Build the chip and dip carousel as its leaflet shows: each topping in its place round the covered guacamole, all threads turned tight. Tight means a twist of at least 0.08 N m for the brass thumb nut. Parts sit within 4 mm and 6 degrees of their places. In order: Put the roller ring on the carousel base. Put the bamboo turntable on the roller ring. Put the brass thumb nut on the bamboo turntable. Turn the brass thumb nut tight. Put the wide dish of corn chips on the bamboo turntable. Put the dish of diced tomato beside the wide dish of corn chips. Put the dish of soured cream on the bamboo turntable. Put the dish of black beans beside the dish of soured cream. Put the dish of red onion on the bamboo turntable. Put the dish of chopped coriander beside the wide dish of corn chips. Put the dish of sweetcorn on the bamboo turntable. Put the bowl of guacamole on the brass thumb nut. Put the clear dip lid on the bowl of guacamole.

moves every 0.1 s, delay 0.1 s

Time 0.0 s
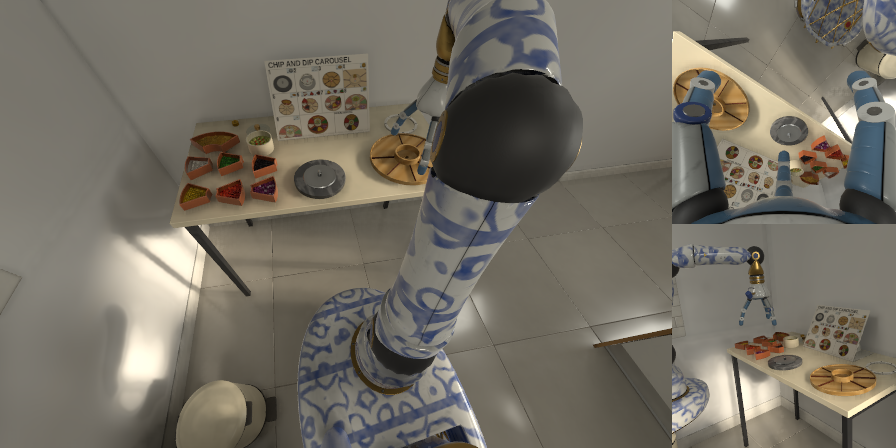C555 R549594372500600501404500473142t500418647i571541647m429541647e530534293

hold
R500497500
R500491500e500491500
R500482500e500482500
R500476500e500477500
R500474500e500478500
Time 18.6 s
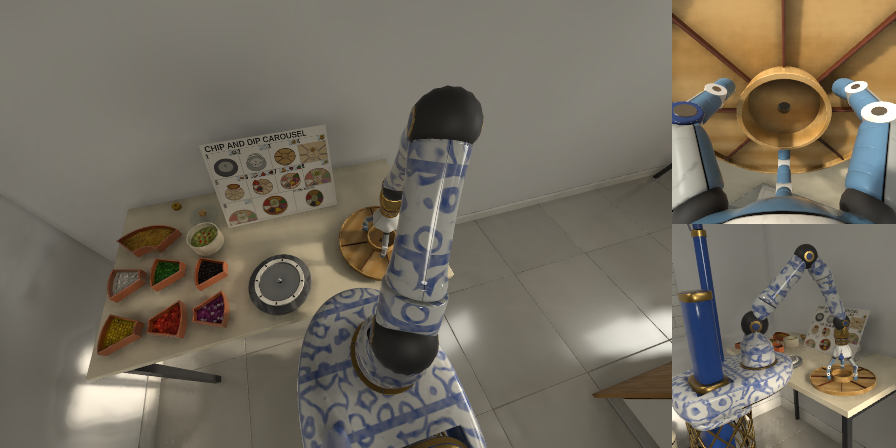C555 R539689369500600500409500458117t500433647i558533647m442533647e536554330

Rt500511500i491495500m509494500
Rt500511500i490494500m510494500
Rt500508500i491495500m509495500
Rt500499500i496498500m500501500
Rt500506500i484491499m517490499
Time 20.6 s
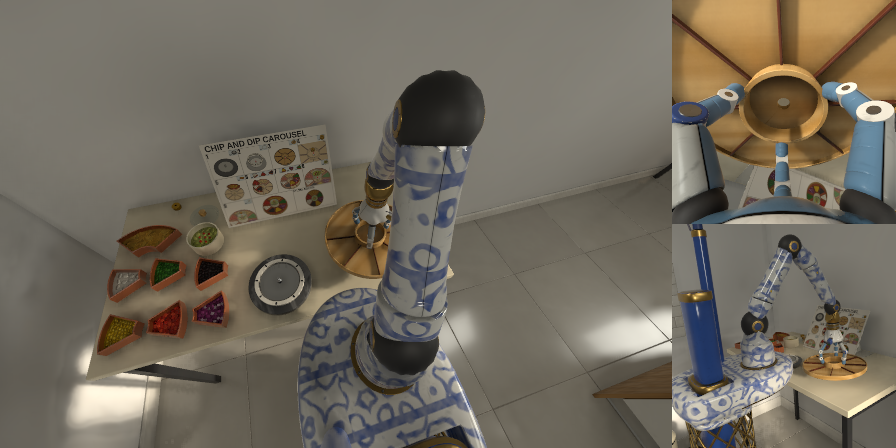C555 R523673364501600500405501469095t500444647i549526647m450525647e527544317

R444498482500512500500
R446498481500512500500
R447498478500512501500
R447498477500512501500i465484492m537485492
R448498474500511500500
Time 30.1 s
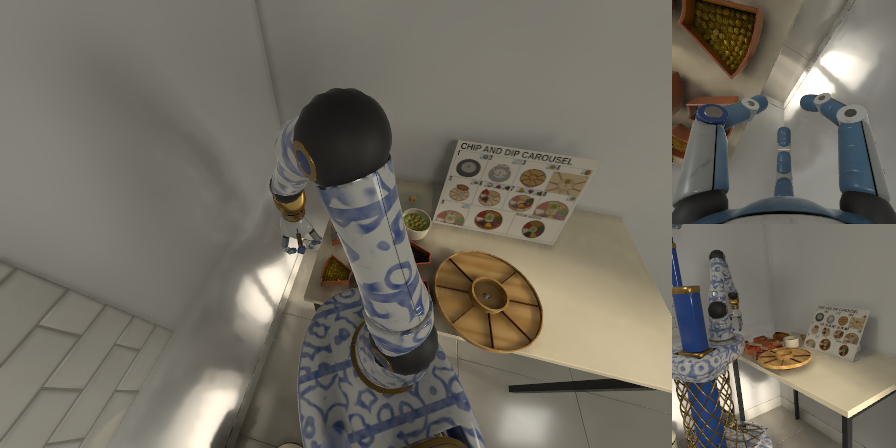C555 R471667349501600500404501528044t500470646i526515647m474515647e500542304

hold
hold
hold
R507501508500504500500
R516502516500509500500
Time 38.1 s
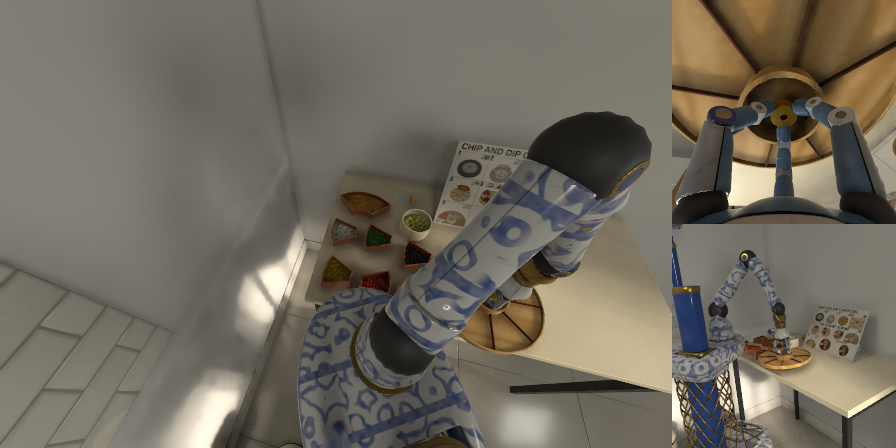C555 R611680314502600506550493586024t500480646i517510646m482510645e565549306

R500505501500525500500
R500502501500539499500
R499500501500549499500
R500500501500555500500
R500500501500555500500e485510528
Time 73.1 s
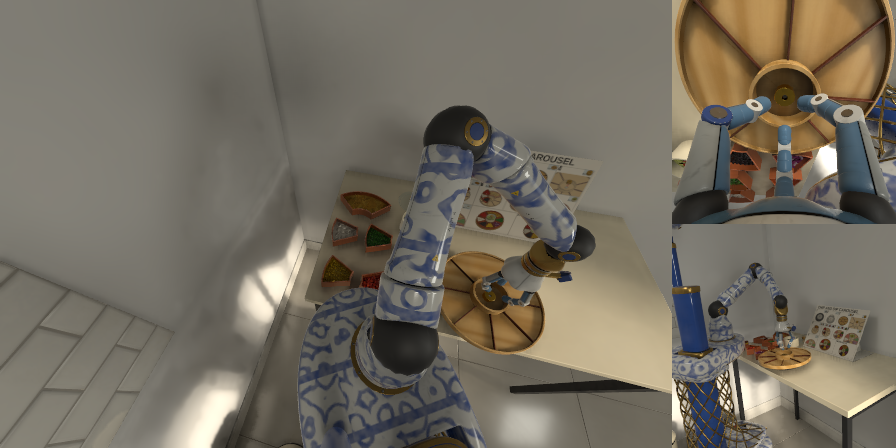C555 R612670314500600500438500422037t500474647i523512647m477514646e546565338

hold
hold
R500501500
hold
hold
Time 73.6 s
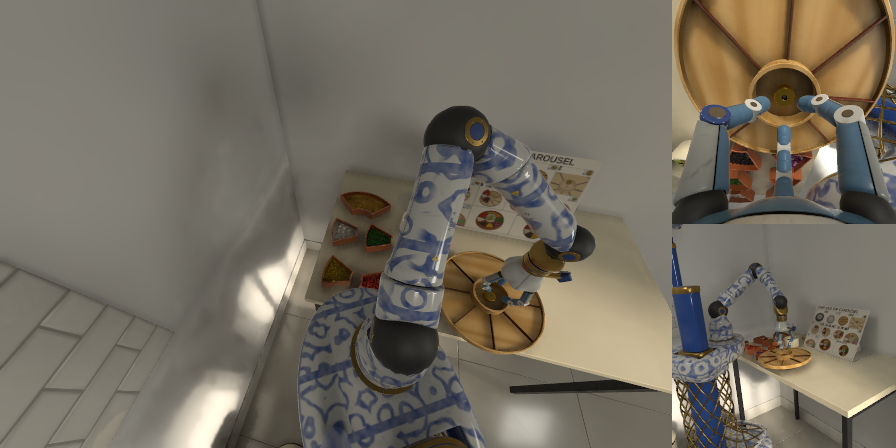C555 R612671314500600500438500422037t500473646i523513647m477513646e547565338

hold
R494500508500492500500t500494500i505503500m495503500
R486500518500482500500t500489500i510506500m490506500
R475500531500470500500t500484500i514508500m486508500
R467500539499460501500t500482500i516509500m484509500
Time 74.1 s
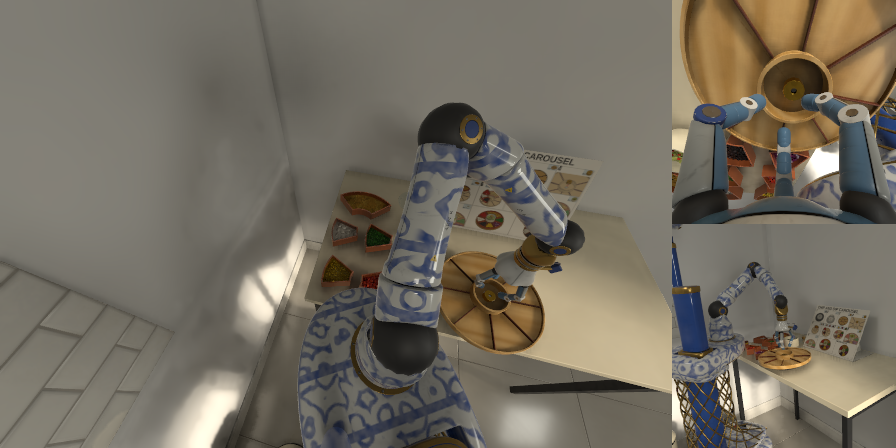C555 R608671319500600500452500412051t500466647i529517647m471517646e544564337

R461500546499453501500t500482500i516510500m483510500
R459500549500450501500t500482500i516510500m484510500e465488493
R458500550500449501500t500488500
R457500550500448501500
R458500550500449502500
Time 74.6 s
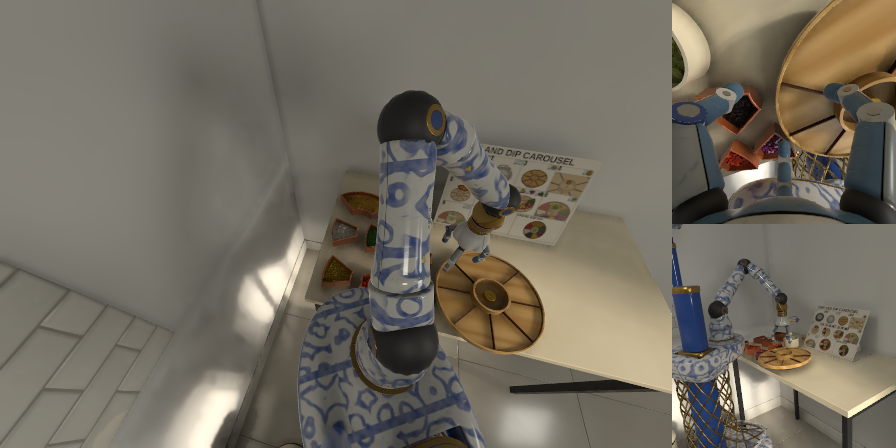C555 R587671344500600498536498407101t500441647i550529647m450529647e526558335

R458499550500449502500m499500500
R458499551500449502500
R458499551501449502500
R458500550500449502500e488506504
R459500550500449502500e490509507
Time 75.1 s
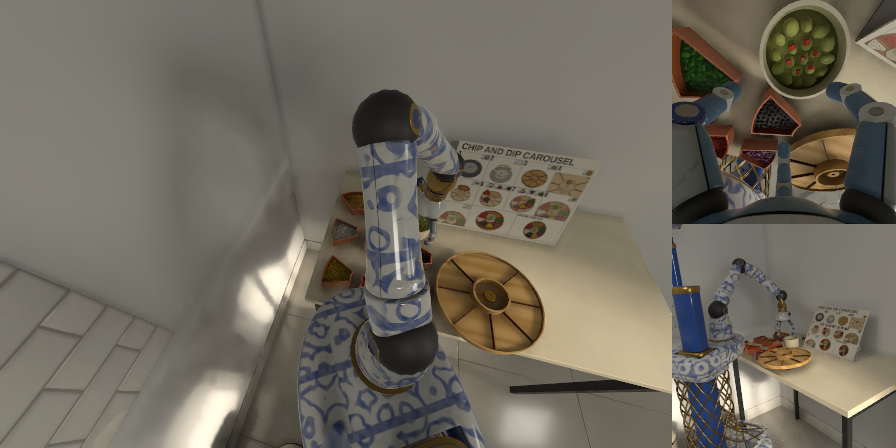C555 R565671370500600497597499474103t500440647i552530647m448530647e516556332

R458500551500449502500e493510509
R458500551501449503500e496512510
R459500550501450503500
R459501550500450503500
R461500548500452502500
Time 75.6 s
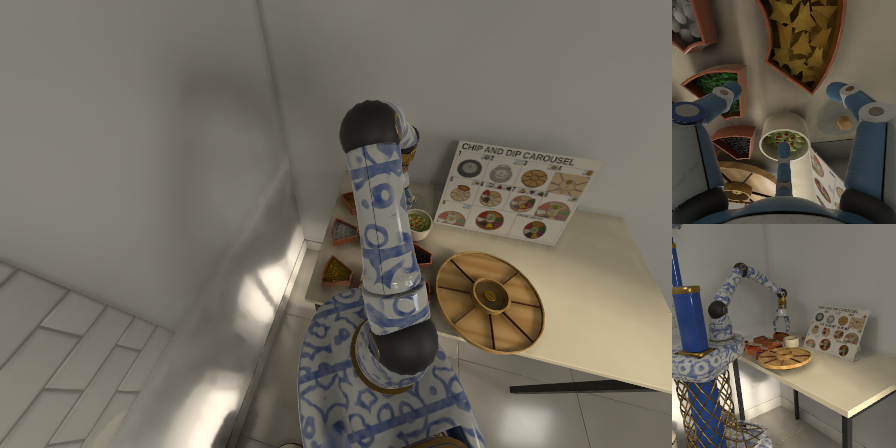C555 R543671397500600496578503562103t500440647i552530647m448530647e512563337

R465501543501457503500
R474503532501467502500
R483505521501479502500
R492504510501490501500
hold
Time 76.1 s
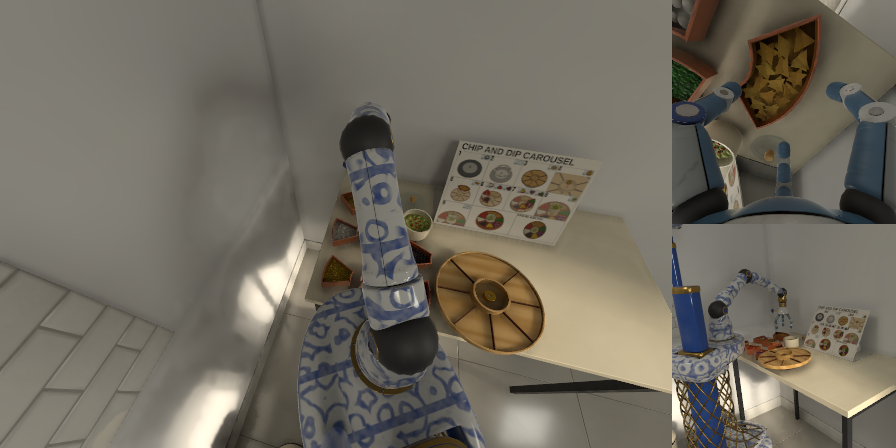C555 R528672414499600495529505596104t500440647i552530647m448530647e512573345

hold
hold
Rt500494500i502501500m498501500
Rt500498501
Rt500498501
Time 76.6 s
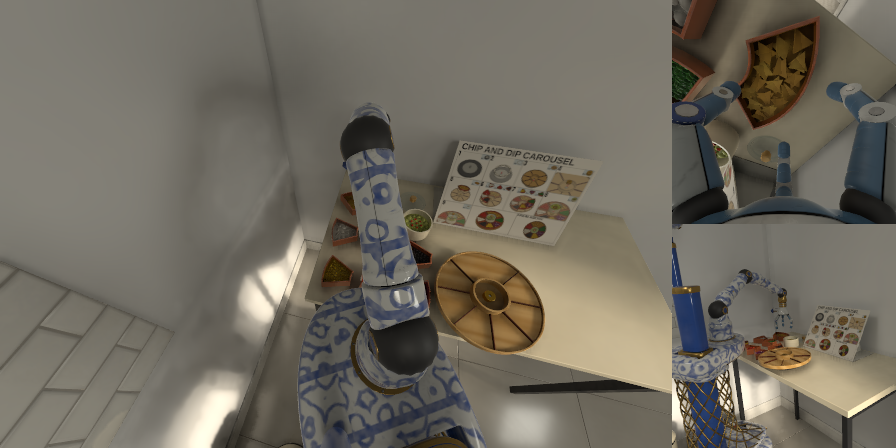C555 R528672414499600496528504596108t500436647i553531647m447530647e513574345

Rt500498501i501500500
Rt500497501
Rt500496500
Rt500496500
Rt500495500
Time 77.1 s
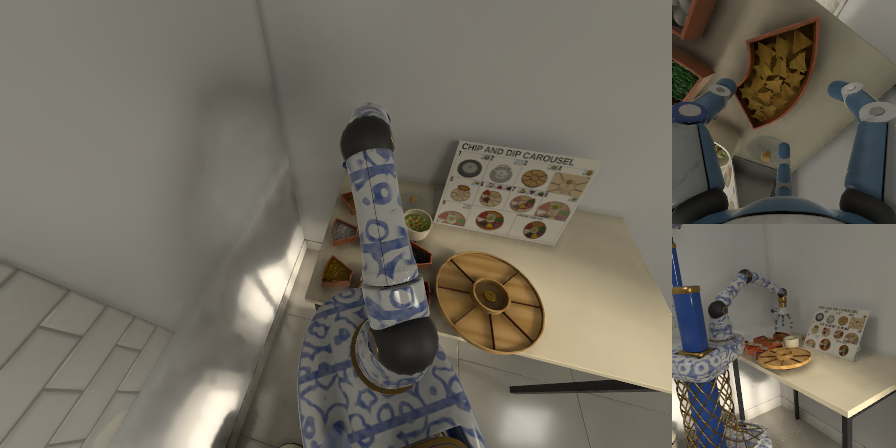C555 R528672414499600496528504596110t500433648i553531647m447531647e513574345

hold
Rt500496500
Rt500496500
Rt500495499
R500502500t500494499
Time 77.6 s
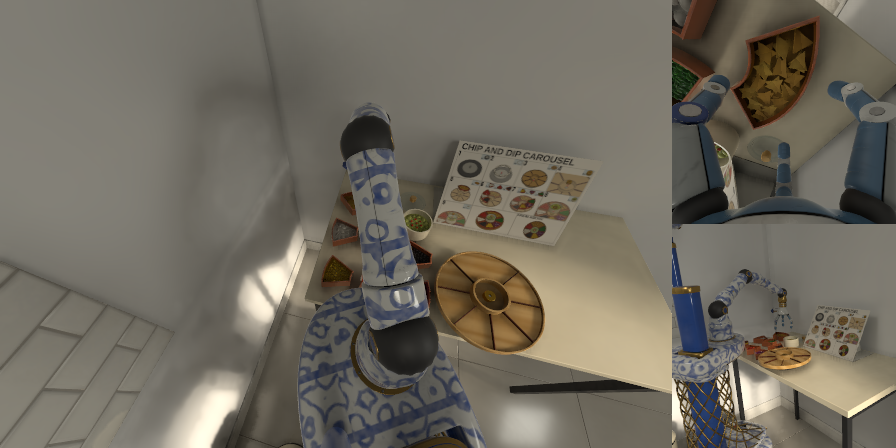C555 R528672414499600496528504596115t500426648i553531647m447531647e513574345

R500511500t500494499
R499522500500501501500
R499529499t500497499
R500529499
R500524499t500500499
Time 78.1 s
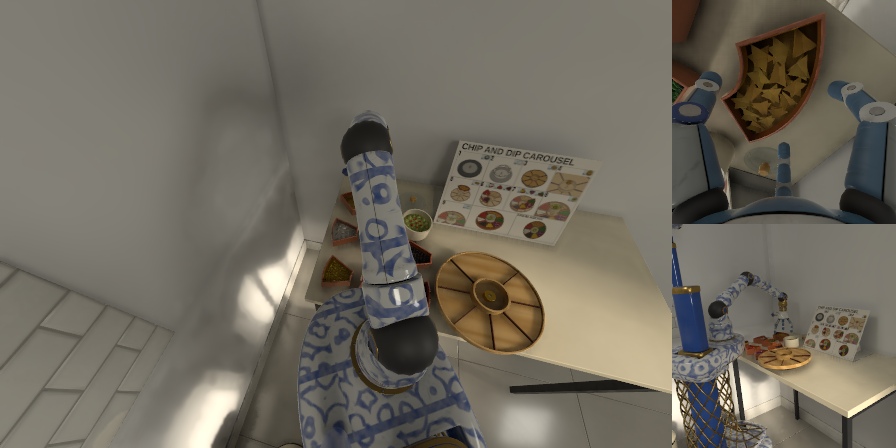C555 R528683414498600496529505596120t500419646i553531647m447531647e513579348

R500516500t500501500
R500508500
hold
hold
hold
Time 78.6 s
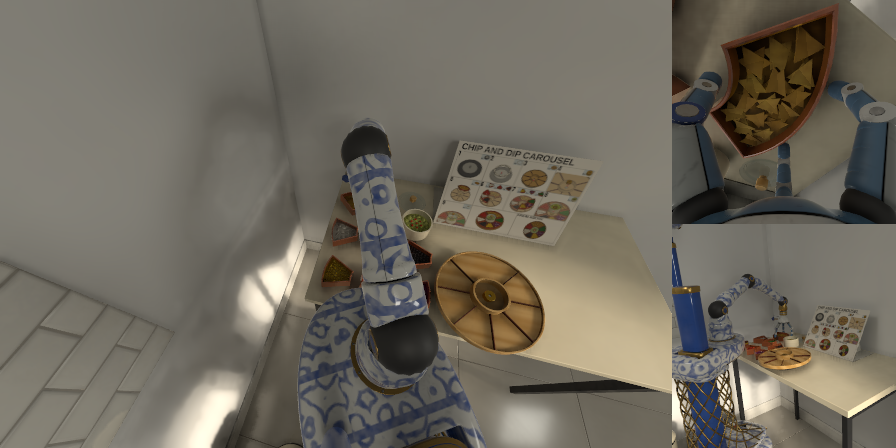C555 R528688414498600496529504596119t500420646i553531647m447531647e513581349

Rt500506501i488493500m512493500
hold
Rt500506501i488493500m512493500
Rt500506501i492495500m508495500
Rt500506501m507496500
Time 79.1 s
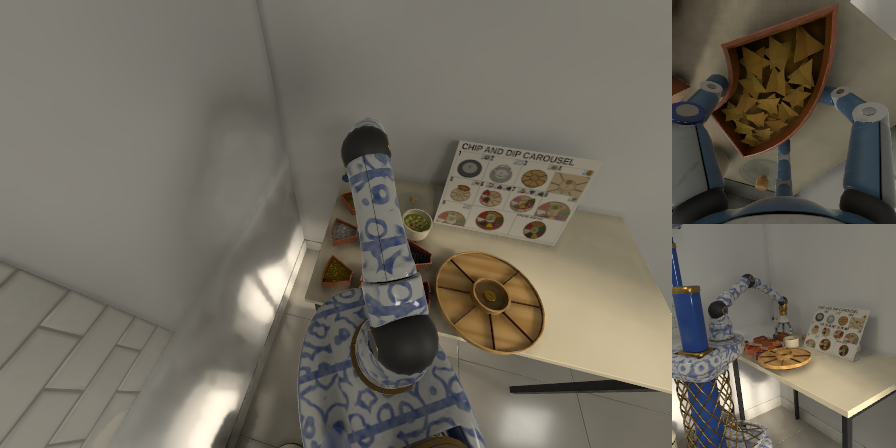C555 R528688414498600496529504596098t500426647i542524647m458525647e513581349

Rt500506500i492495499m511494499
Rt500507500i490494498m511492498
Rt500510500i489492498m511491498
Rt500510501i489491498m510490498
Ri491490498m509489498
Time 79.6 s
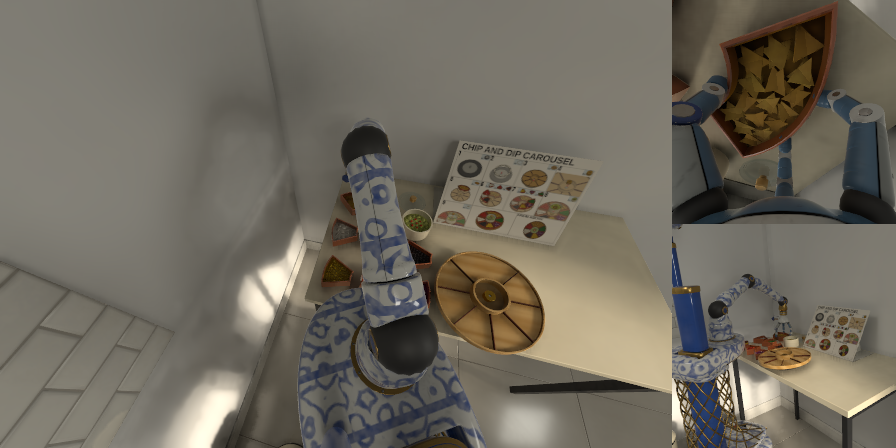C555 R528688414498600496529504596091t500427646i537523646m463523647e513581349

Ri492489498m508487498
hold
hold
hold
hold
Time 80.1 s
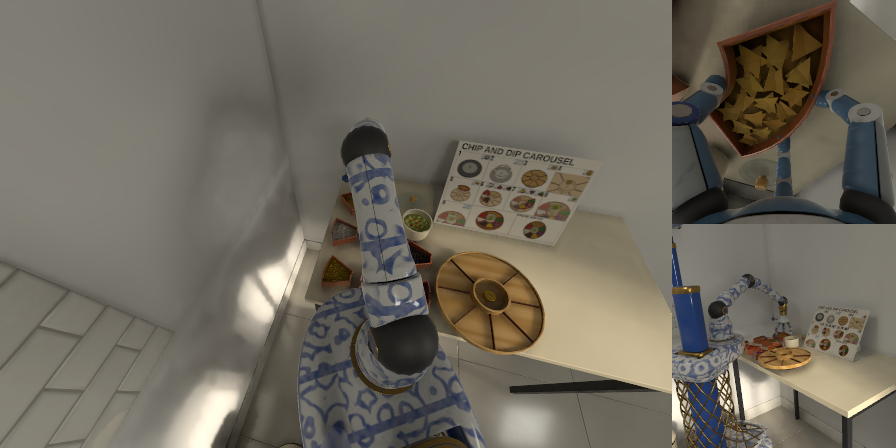C555 R528688414498600497529504596091t500425645i537522647m463521647e513581349

R500499499
hold
hold
hold
R500489500
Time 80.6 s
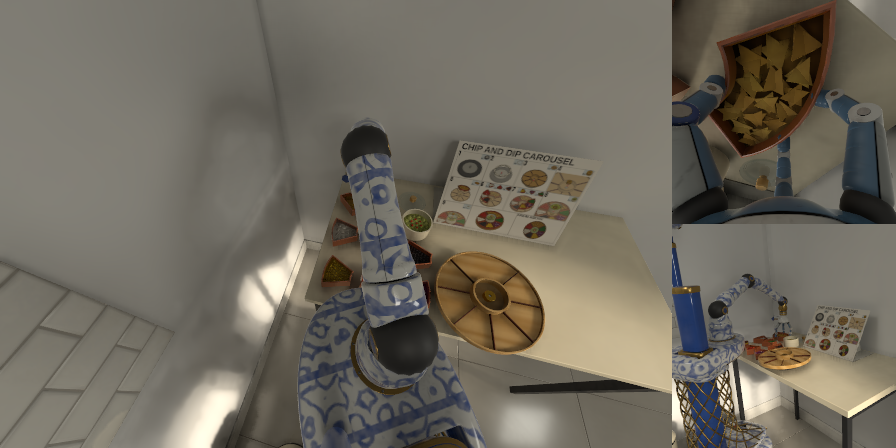C555 R528688414498600496529504596091t500425645i537521647m463521647e513581349

R501476499
R504460497
R509450493500500500500e500472484
R523453483
R537465471
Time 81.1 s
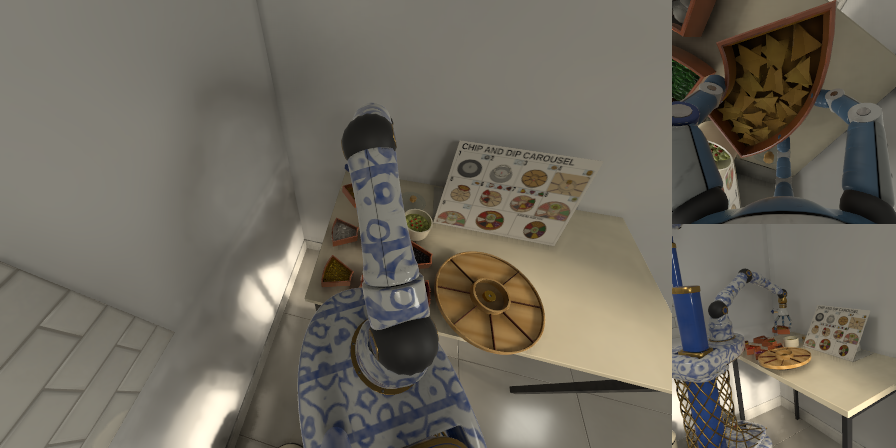C555 R531671412498600497529503596091t500425645i537521647m463521647e513572344

R549481462
R552493459499499500500
R553498459499498500500
R553499459
R554499458
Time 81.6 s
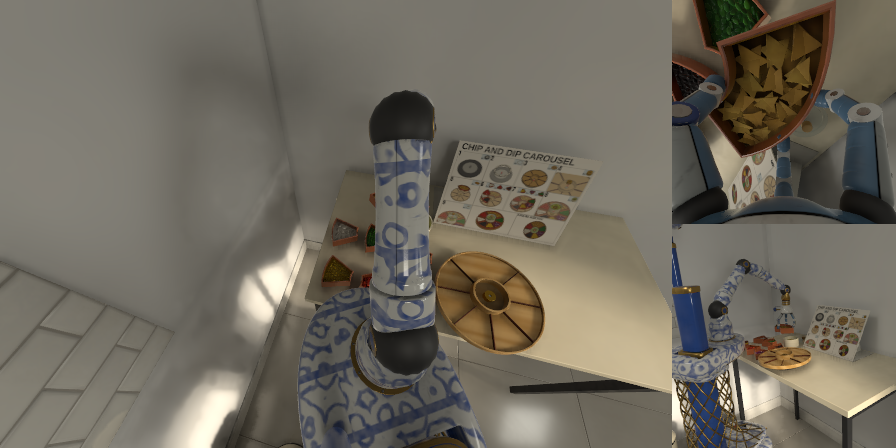C555 R556664392498600498527503596091t500425645i537521647m463521647e523558334

R553499458500499500500
R553499459
R553499459499499499500
R553499460499499499500
R553499459e525499492
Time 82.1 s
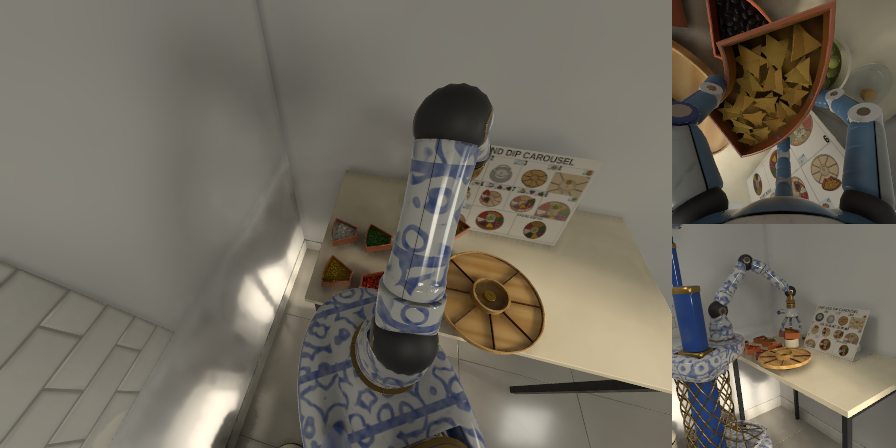C555 R584664371499600498526502597091t500425645i537521647m463521647e537552327

R553499459500499500500e527501493
R552499460
R550499462
R544499466
R533498474
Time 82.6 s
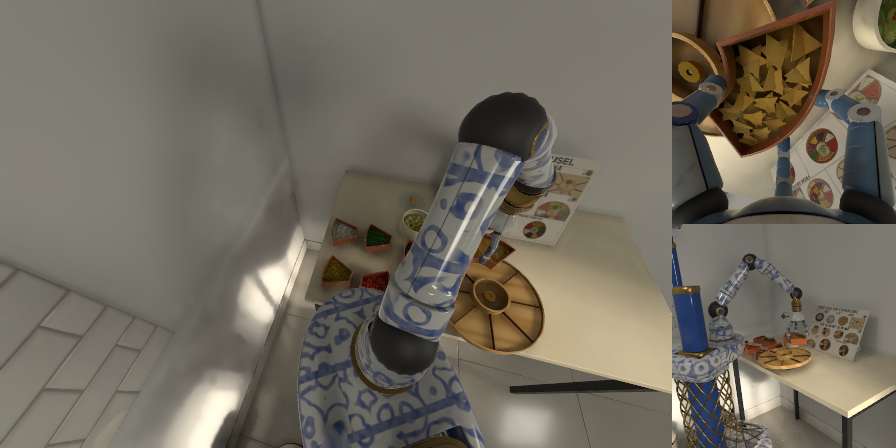C555 R611665350499600498524502597091t500425645i537521647m463521647e552552323

R523498482500499499500
R511499491
hold
R500499500
hold
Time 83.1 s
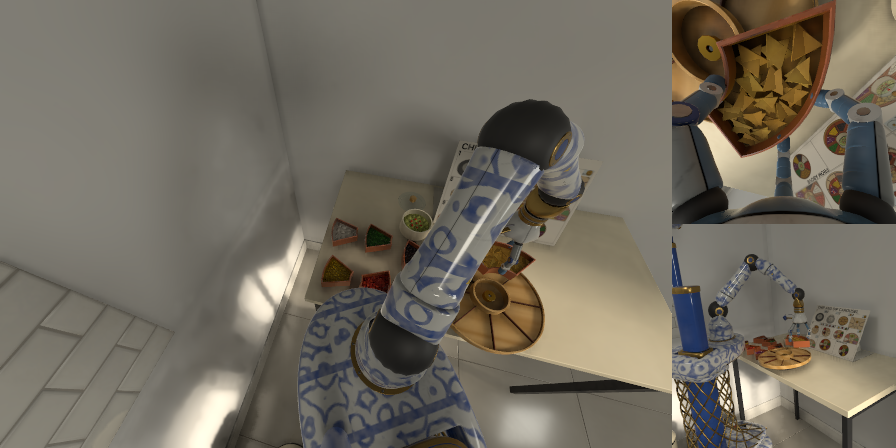C555 R619664344500600499523501597091t500425645i537521647m463521647e558554320

R500501500
R499510501499501500500
R498520502
R499524502
R499523500
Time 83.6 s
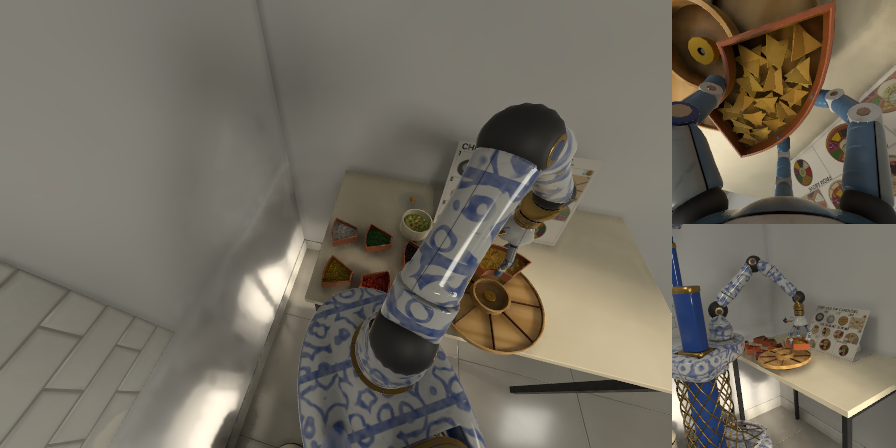C555 R619670344500600498524502597091t500425645i537521647m463521647e559556322

R500518499
R500513499
R500506500
hold
hold
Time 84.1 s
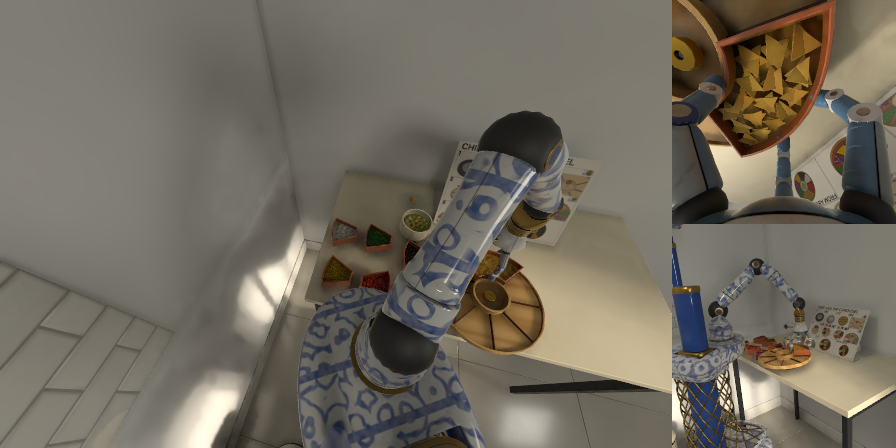C555 R619678344500600498524502597090t500425645i536521646m463521647e563560325

Rt500501502i512507500m488507500
Rt500505503
Rt500508504i512507500m488507500
R500501501t500508504i512507499m488507499
Rt500506504i508505500
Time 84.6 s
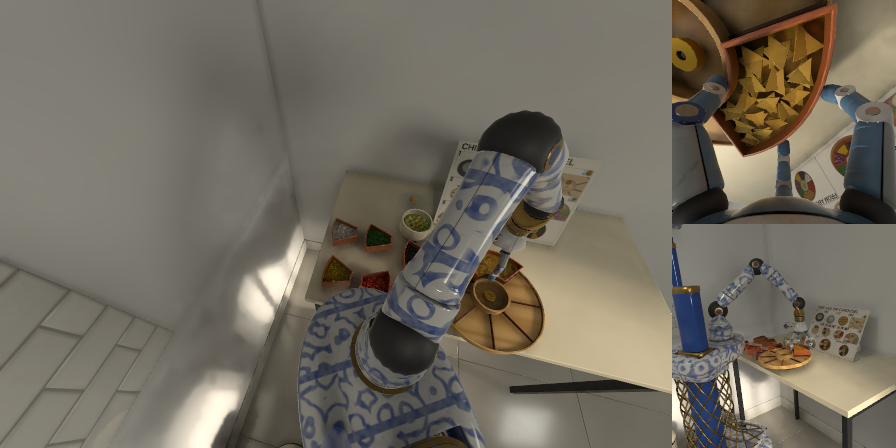C555 R619677344500600498524502597107t500426647i547527647m452527647e563560325

Rt500502502i504502500m496502500
Rt500494499
Rt500486494
Rt500483492
Rt500483491m501500500
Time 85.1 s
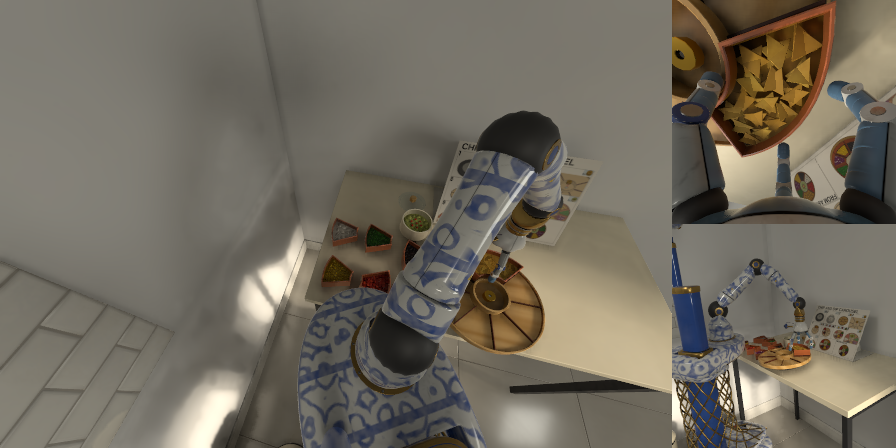C555 R619678344500600497524503597121t500417646i553531647m446530647e562560325

Rt500495498
Rt500503503
R499498500
R499489500
R496479500t500502501
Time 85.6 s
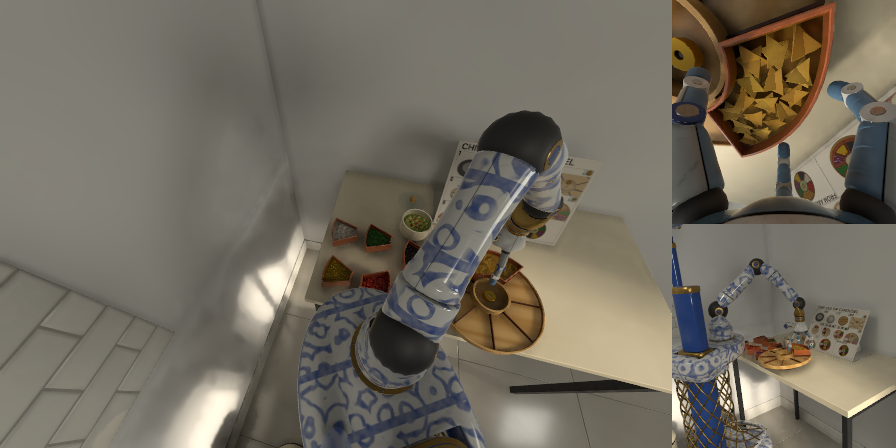C555 R618677344500600498524502597125t500411644i553530647m447530647e562560325

R485472502t500502501
R474471503
R471480504
R476492503
R487499502
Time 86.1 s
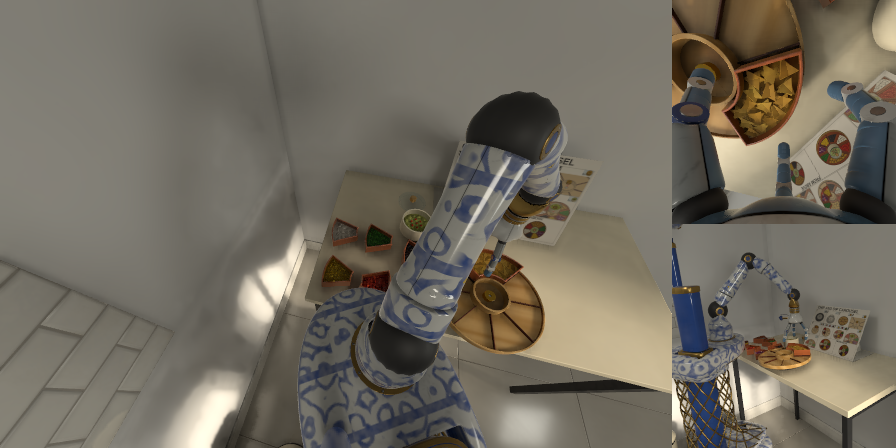C555 R609665346500600498524502597124t500413645i553530647m447530647e553551320

R495500501
hold
hold
B499500500
B491502500
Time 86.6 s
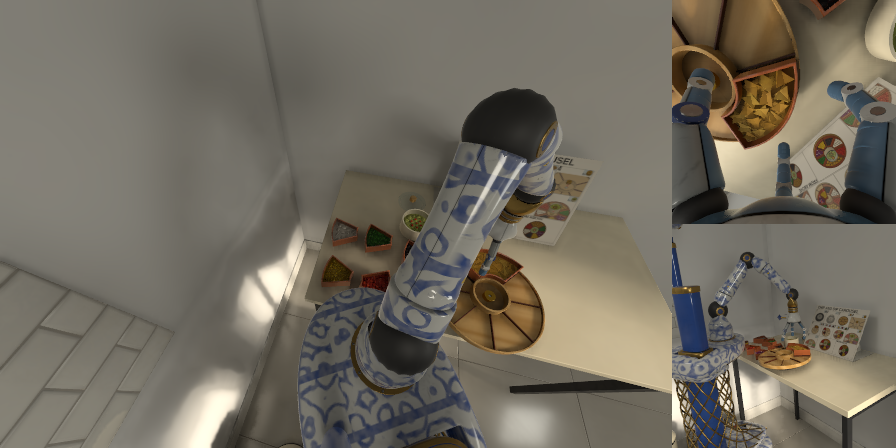C555 R606665346500600498524502597124t500413645i553530647m447530647e551550320

B476505500
B462508500
B454509501
B456508501
B466506500
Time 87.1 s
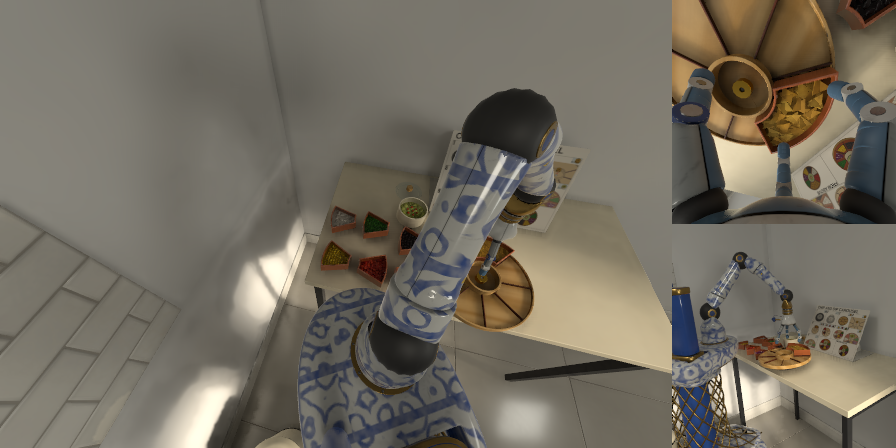C555 R606665346500600498524502597124t500413645i553530647m447530647e551550322

B482503500
hold
hold
hold
hold
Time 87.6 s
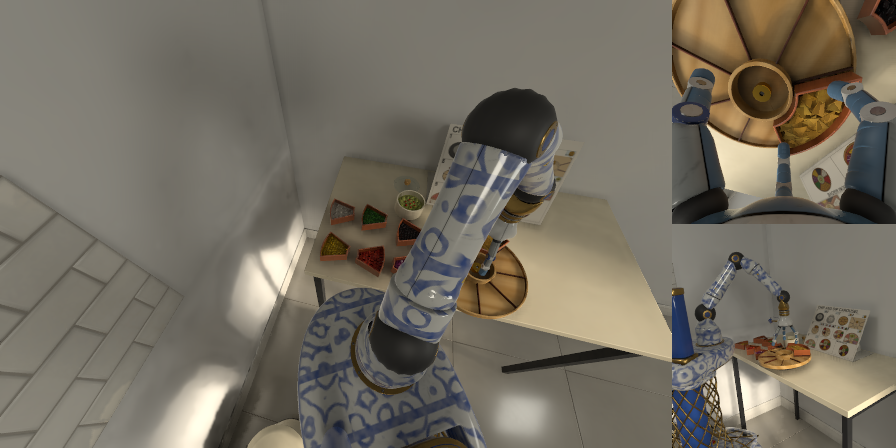C555 R606665346500600498524502597124t500413645i553530647m447530647e551550319

hold
hold
hold
R490501500500506500500
R478502500500513500500
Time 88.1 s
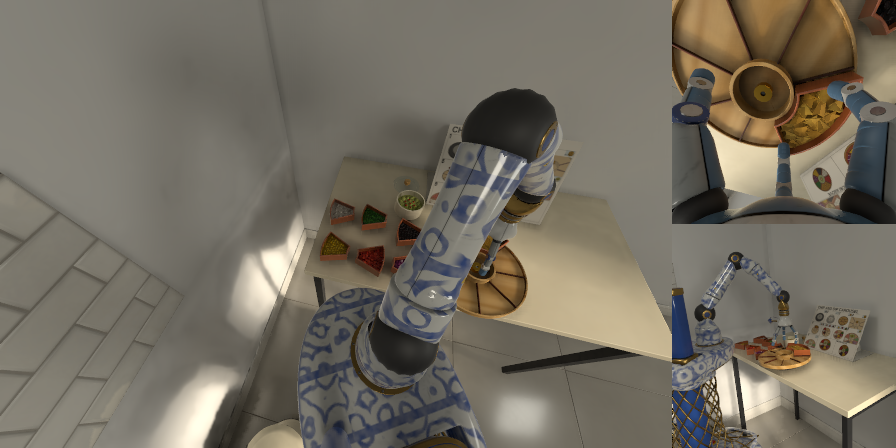C555 R606665346500600498525502597124t500413645i553530647m447530647e551550320

R462503501500523500500
R450504501500530500500
R441506501500535500500
R436506500500538500500
R434506501500539501500
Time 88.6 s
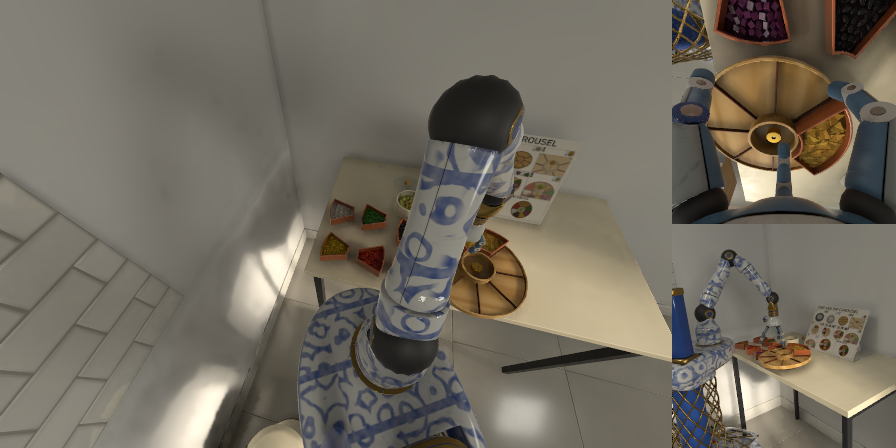C555 R582668346499600499568502573124t500413645i553530647m447530647e538546318

R435506501500539501500
R435506500500540501500
R436506500500539501500
R440506501500537502500
R447505501500533502500e468501492
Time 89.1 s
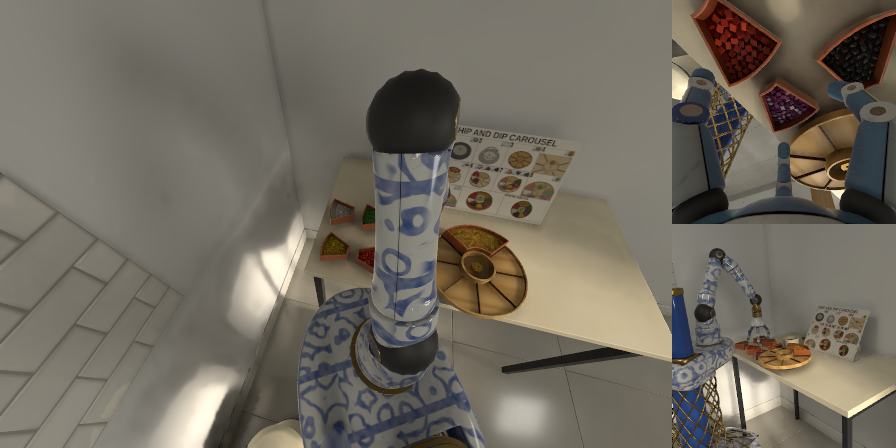C555 R548671347498600500599502511124t500413645i553530647m447530647e519542313

R459503501500525502500
R472502500500516501500
R486501500500508501500
hold
hold
